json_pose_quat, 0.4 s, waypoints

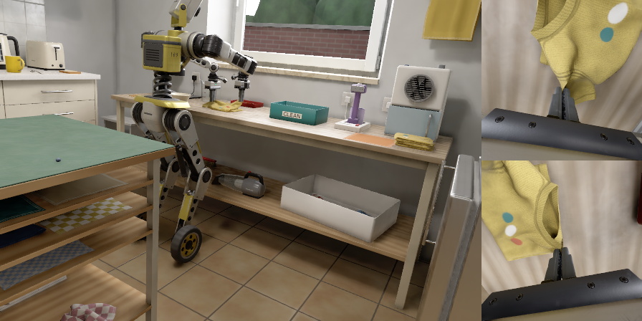R 559 -60 849, 0 0 -100, 100 6 0, 4. L 503 133 825, 0 0 -100, -100 -5 0, 3. Base. Camera -1353 -1382 1121, 80 54 -28, 58 -81 8
{"right": {"position": [0.559, -0.060, 0.849], "rotation": [0.001, 0.687, 0.726, 0.001], "gripper": 0.004}, "left": {"position": [0.503, 0.133, 0.825], "rotation": [0.000, 0.726, -0.688, 0.000], "gripper": 0.003}, "base": [0.000, 0.000, 0.000]}

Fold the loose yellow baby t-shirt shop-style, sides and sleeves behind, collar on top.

{"right": {"position": [0.558, -0.060, 0.856], "rotation": [0.002, 0.687, 0.727, 0.005], "gripper": 0.006}, "left": {"position": [0.503, 0.132, 0.832], "rotation": [-0.002, 0.726, -0.688, 0.003], "gripper": 0.000}}
